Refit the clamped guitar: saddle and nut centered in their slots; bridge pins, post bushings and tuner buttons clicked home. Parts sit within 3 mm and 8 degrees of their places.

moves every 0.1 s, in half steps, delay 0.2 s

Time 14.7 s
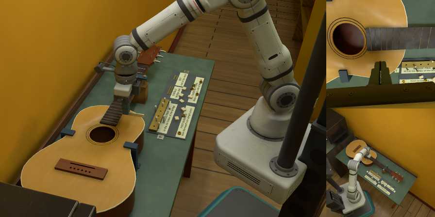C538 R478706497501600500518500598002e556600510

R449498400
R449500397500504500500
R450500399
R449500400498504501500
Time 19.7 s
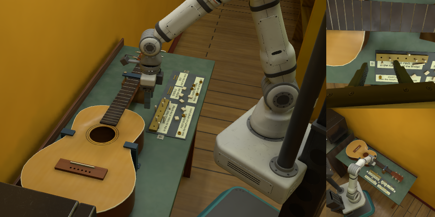C538 R501713530500600499511501599057e572592525

R559550591
R558550589502496499500
R556552583500496500500
R543558560
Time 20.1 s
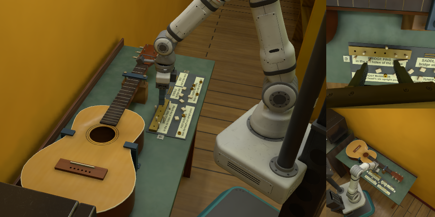C538 R514723549500600499508501600057e571593533

R526564533
R509554511502498499500
R500538503
R497518500
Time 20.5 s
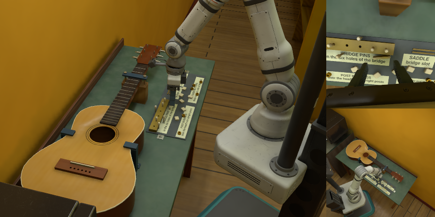C538 R521735560500600499506501600057e565597540

R497506500
hold
hold
R500500500500500500460
